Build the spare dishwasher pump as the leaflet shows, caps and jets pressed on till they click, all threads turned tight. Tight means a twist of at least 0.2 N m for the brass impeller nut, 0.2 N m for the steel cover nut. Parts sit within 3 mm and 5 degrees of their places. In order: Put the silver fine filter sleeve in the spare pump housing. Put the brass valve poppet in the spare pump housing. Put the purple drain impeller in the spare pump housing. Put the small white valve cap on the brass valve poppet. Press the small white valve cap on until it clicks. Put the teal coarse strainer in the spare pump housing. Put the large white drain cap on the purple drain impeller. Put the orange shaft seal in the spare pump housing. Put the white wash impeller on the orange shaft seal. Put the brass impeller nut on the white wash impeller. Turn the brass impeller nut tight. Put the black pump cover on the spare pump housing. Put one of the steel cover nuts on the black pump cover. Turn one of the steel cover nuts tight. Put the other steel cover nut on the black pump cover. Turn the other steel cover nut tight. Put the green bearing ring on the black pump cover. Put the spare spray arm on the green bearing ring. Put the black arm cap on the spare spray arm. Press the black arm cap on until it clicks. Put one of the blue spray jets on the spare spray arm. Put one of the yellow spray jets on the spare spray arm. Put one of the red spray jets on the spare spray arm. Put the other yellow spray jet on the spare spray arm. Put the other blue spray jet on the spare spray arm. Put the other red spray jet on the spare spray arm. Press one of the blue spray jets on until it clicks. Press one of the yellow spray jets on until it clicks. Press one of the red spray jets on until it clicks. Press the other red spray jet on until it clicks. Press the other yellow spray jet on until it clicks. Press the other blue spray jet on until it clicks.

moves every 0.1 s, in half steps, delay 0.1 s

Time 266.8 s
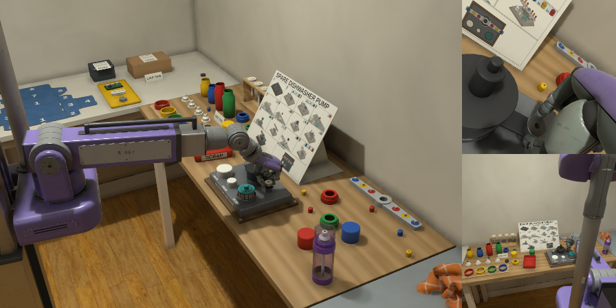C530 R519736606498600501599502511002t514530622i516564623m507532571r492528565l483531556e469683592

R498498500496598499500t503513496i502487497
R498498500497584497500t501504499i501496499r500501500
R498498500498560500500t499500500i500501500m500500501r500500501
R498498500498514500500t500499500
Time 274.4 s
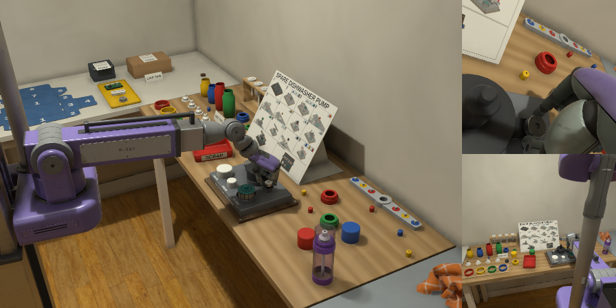C530 R519736606498600499600502509009t514527621i516570623m507532572r492528567l483531558e468683593

R500498498502396498500t501496501i499502500m500501506r499502509l499500509
R500498498504396499500m500500508l499500505
R500498498504398501500t501500500m500501507r499502506l499501508
R500498498504398501500t500502500i499500500m499503508l500501506
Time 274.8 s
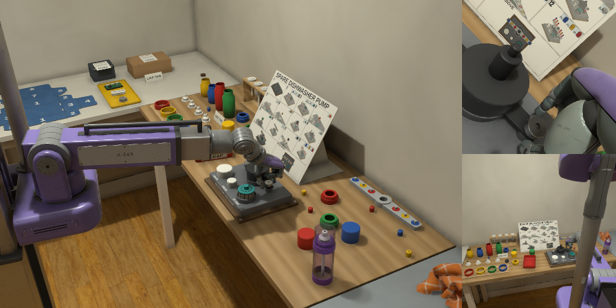C530 R519736606499600499569501572015t515523622i515572623m507533581r491530576l482531565e478683580

R500498498502396500500t500505500i500497500r500501502
R500498498502400500500i500496500
R500498498502416500500t500504500i500496500
R498498500502438502500t500504500i500496500l500501501
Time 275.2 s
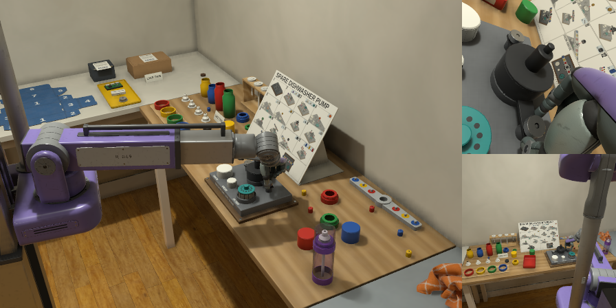C530 R519736606500600500509500600010t515527622i515569623m506536586r491531578l482532570e495684576

R498498500502466502500t500504500i500501500
Rt500501500i500498500
Rt500507498i501491499m500499499r500499498l501500499
Rt501514495i502484497m501498496r500499496l501499496
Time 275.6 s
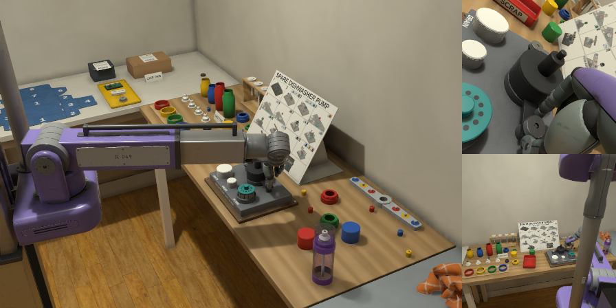C530 R519736606499600500494500600007t515529622i515566623m506536586r491531578l482532570e500684576

Rt501515495i502485497l502499496
R498498498500510500500t502515495m500498496r500499496l502499496
R498498498500530500500t502517494i502484496m500498496r500499496l501500496
R498498498500556500500i502483496m500498496r500499496l501499496
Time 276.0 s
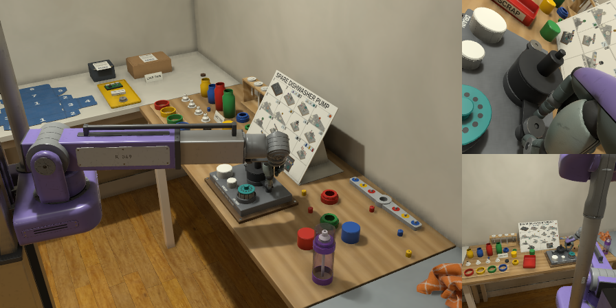C530 R519736606499600500503500600004t515530622i515565623m506533581r491530574l483531564e498684576

R498498498498580500500t502518494i503483496m500499496r500499496l501499496
R498498500498596500500i503482495m500499496r500499496l501500496
R498498500498602500500t502519493m500499496r500499496l500500497
R498498500500604498500m500499496r500499496
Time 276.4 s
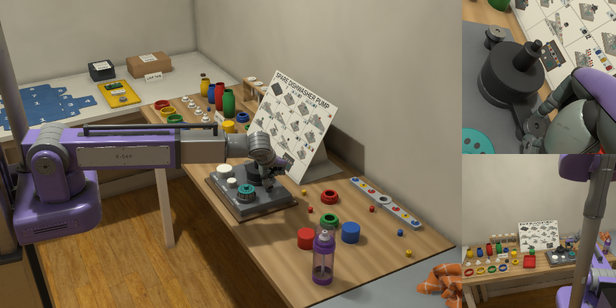C530 R519736606498600500561501579003t515530622i516565623m507532576r491529569l484531559e481684579

R498498500498602498500m500499496r500500496l500500498
R498498500498602498500m500500497r500500496
R498498500498602500500
R498498500498602500500t503518494m500501498r500500497
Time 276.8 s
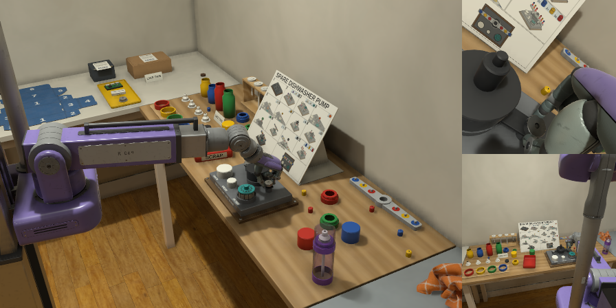C530 R519736606498600501598502521003t515530622i516565623m507532572r492528566l483531557e469683590

R498498500496602499500
R500496500496592499500t502509497i501490498m500500499r500500499
R500496498496574499500t500499500i500499500m500499501r500500501
R500496498498538500500i500501500
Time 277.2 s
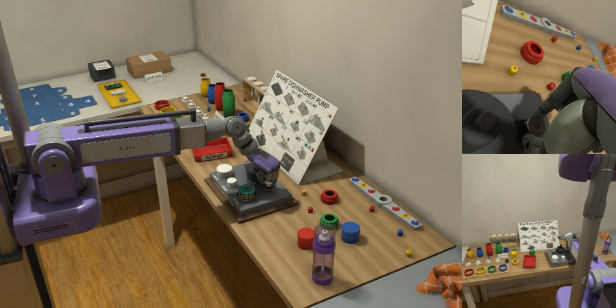C530 R519736606499600501591501459004t514529622i516566623m507532571r492528566l483531556e469683605

R498498498498492500500
R498498500500452500500t501500500i500501500
R498498498500422500500i500501500
R498498498502404500500t500497500i500503500
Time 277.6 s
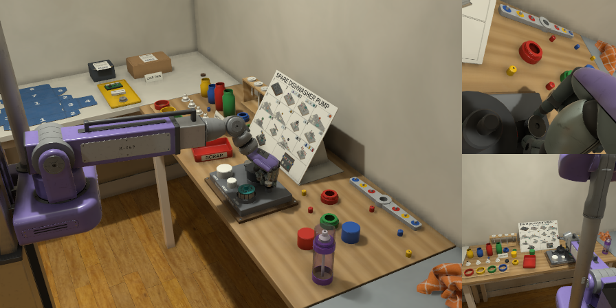C530 R519736606499600500599501483006t515528622i516568623m507531572r492528567l484531557e468683599

R498498498502398500500
R501498496502398498500
R501498496502398498500m500501502r500500501l500500502
R500498498504396499500t501498500m500502506r500500503
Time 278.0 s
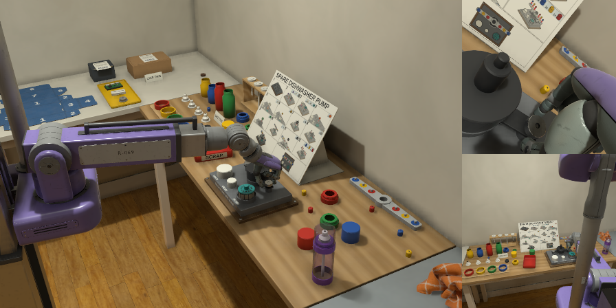C530 R519736606499600499586502551010t514526622i516570623m507531573r492528567l483531557e473683584

R500498500504394501500r500500505l499501507
R500498500502396500500t501504500i500494499m499504512r499503510l499502513
R500498498502396500500t500505500i500492499
R500496498504408501500t500505500i500494499
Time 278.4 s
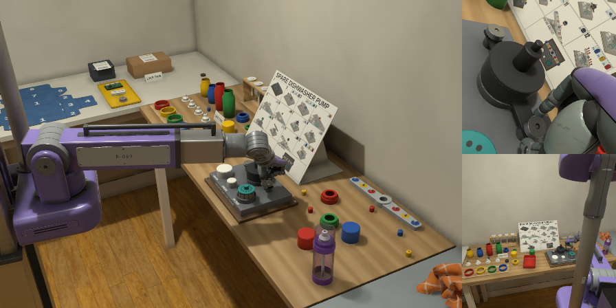C530 R519736606500600499531501595008t515528622i515566623m506535584r491531577l482532568e489684576

R500496498504426501500t500504500i500502500r500501501
R498498500502452502500t499500500i500501500
R498498498500478502500t500507498i501494499m500500499r500499498l500500499
Rt501513495i502486497m501498496r500499496l501499497
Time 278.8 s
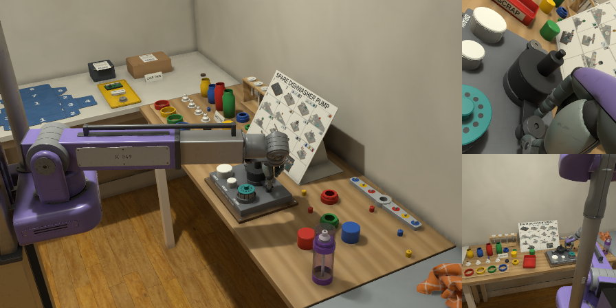C530 R519736606499600500494500600007t516529622i515567623m506536586r491532579l482532570e500684576

Rt501518494i502482496l501499496
Rm501498496r501499496l502499496
R498498500500502500500t501516494m500498496r501499496l501499496
R498498500500520500500m500498496r500499496l501499496
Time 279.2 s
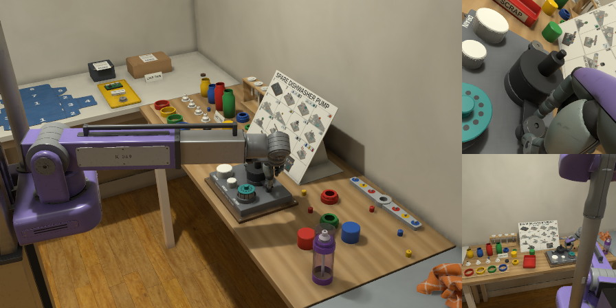C530 R519736606499600500495500600004t516531622i515565623m507534581r492530574l484531565e500684576

R498498500500542500500m500499496r500499496l501499496
R498498500500568500500m500499496r500499496l501500496
R498498498498590500500m500499496r500499496
R498498498498600500500m500499496r500499496l500500498
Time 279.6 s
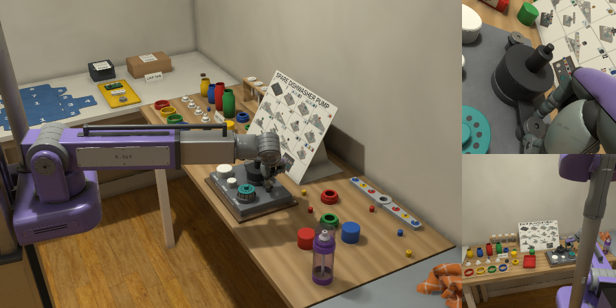C530 R519736606498600500537501593003t514530621i515565623m507532577r492529570l484530560e488684576

R498498500498602498500t503516494m500499496r500499496l500500498
R498498500498602498500
R498498500498602498500m500500497r500500496l500501499
R498498500498600500500
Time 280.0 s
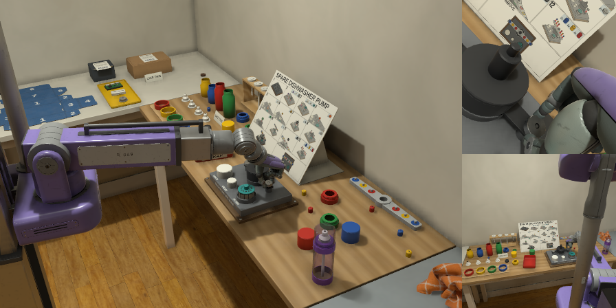C530 R519736606498600500589501545002t514531621i515565623m507532573r492528566l484530557e472683585

R498498500498602500500
R500498500498602500500m500501498r500501497
R500498498496600499500t503512496i502487497r500500498
R500496498496582499500t501504499i501496499m500499500r500500499
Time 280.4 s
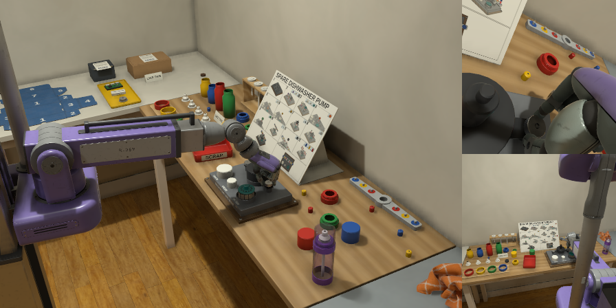C530 R519736606499600501597502476003t514531621i515565623m507533570r492529565l483531556e468683600

R498496498496558499500t501500500i500501500m500499501r500500501
R498498498498514500500t501500500
R498498500500472500500i499501500
R498500498500432502500t501499499i500501500
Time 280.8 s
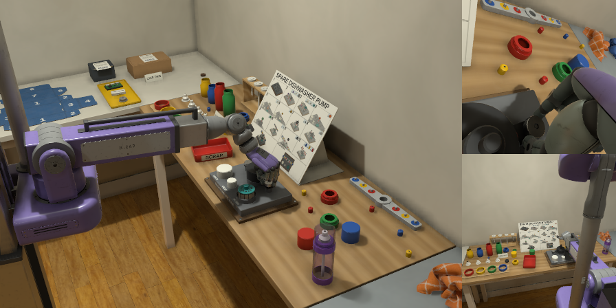C530 R519736606499600501593501462005t514529622i515567623m507532571r492529566l483531557e469683604

R498500498500410500500t500497499i500503500
R500498498502400500500t500496500i500504500
R500498498502396498500i500504500
R500496498502396498500i500502500m500501503r500500502l500500502
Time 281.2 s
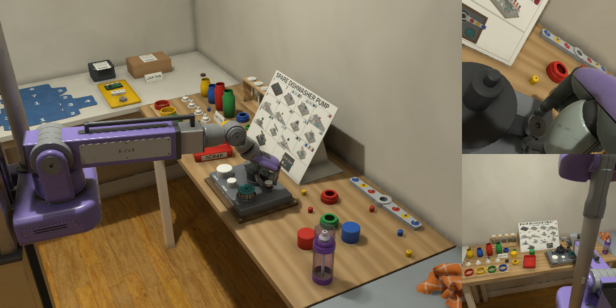C530 R519736606498600499596502528010t514526621i515571623m507532571r492529566l483531557e470683589

R498498498502396498500t500498500m500500506r499501505l500499505
R500498498504394501500m500502509r499501506l499500509
R500498498504394501500t501501500i500501500m499504513r499503510l499502512
R500496498504396501500t501504501i500498500
